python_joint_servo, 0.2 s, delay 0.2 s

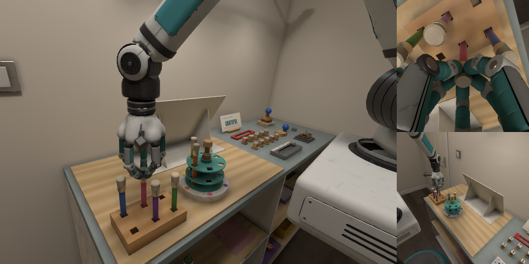R joints -32 28 110 0 42 28, 483 268 153, 0 0 -100, 100 7 0, 15, tips 0 -15 146, 15 -5 146, 9 13 146, -9 12 146, -14 -5 147. Torso joints 779. Base. Camera 111 480 420, 64 -69 -35, -71 -70 8
arm.servo_j([-0.562, 0.483, 1.927, 0.003, 0.728, 0.487])
arm.gripper.move(0.015)
arm.move_thumb(0.000, -0.015, 0.146)
arm.move_index(0.015, -0.005, 0.146)
arm.move_middle(0.009, 0.013, 0.146)
arm.move_ring(-0.009, 0.012, 0.146)
arm.move_little(-0.014, -0.005, 0.147)
torso.move(0.779)
base.move(0.000, 0.000, 0.000)

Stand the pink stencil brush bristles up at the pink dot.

arm.servo_j([-0.555, 0.376, 1.920, 0.002, 0.841, 0.458])
arm.gripper.move(0.000)
arm.move_thumb(0.000, -0.007, 0.142)
arm.move_index(0.004, -0.001, 0.139)
arm.move_middle(0.002, 0.003, 0.139)
arm.move_ring(-0.002, 0.003, 0.140)
arm.move_little(-0.001, -0.001, 0.139)
